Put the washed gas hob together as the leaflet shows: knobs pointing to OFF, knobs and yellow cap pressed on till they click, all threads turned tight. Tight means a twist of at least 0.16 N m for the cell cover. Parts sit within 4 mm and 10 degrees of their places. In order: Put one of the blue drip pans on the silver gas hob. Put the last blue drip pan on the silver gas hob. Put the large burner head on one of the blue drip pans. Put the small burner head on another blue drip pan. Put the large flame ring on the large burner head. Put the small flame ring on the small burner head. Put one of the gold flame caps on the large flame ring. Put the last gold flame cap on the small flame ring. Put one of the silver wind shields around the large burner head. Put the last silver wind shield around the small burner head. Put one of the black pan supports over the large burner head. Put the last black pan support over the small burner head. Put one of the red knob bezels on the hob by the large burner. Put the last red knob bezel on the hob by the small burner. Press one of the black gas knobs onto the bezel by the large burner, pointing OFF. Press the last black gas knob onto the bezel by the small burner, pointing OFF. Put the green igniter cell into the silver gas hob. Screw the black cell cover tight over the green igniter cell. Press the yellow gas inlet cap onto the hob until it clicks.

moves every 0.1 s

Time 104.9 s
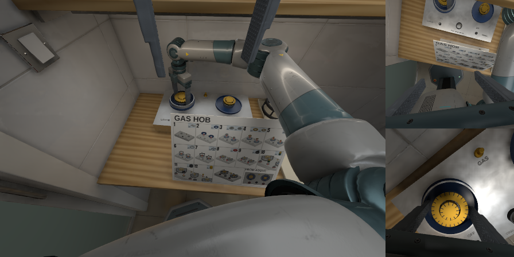C553 R485625395500600500565500424100e561550358 L506525298501600500596499527128e424479296

R500492499
R500480499
R507469498
R521463495
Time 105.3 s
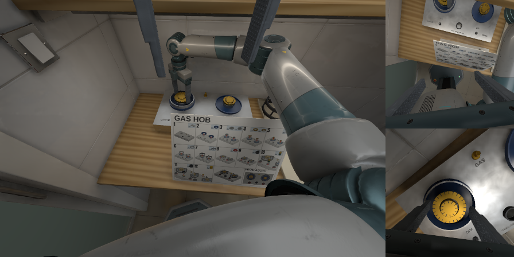C553 R486619395500600500565500424100e562548358 L506525298501600500596499527128e424479296

R539468492500500500492
R555478489e555487492
R566489486e562491489
R570495484e566496485
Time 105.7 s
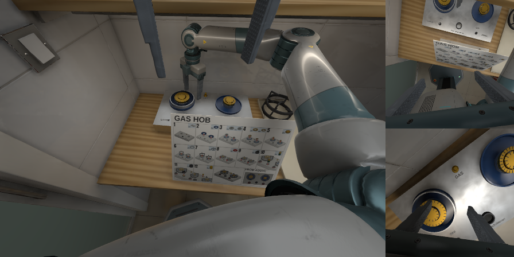C553 R503613392500600501565500424092e578543356 L506525298501600500596499527128e424479297

R570498481
R570499480
R569499478
R569499476
